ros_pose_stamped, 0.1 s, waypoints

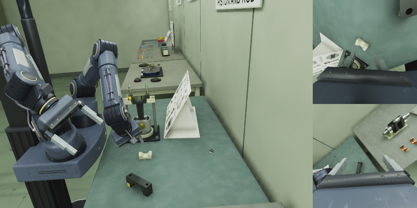R 253 -398 324, 73 -18 -66, -46 -84 -29, 110. L 346 -120 107, 19 46 -87, -87 -34 -37, 58. Base. Camera 472 -968 631, -2 93 -37, 100 -1 -8
right_pose: {position: {x: 0.2535, y: -0.3983, z: 0.3240}, orientation: {x: -0.866, y: 0.281, z: -0.413, w: 0.032}}
right_gripper: {position: 0.1100}
left_pose: {position: {x: 0.3456, y: -0.1204, z: 0.1067}, orientation: {x: -0.818, y: 0.516, z: 0.043, w: 0.251}}
left_gripper: {position: 0.0581}
base: {forward: 0.0000, left: 0.0000, turn_left: 0.000}

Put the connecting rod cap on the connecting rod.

right_pose: {position: {x: 0.2538, y: -0.3980, z: 0.3241}, orientation: {x: -0.865, y: 0.281, z: -0.414, w: 0.031}}
left_pose: {position: {x: 0.3367, y: -0.1575, z: 0.1214}, orientation: {x: -0.860, y: 0.477, z: -0.031, w: 0.178}}
base: {forward: 0.0000, left: -0.0003, turn_left: 0.000}
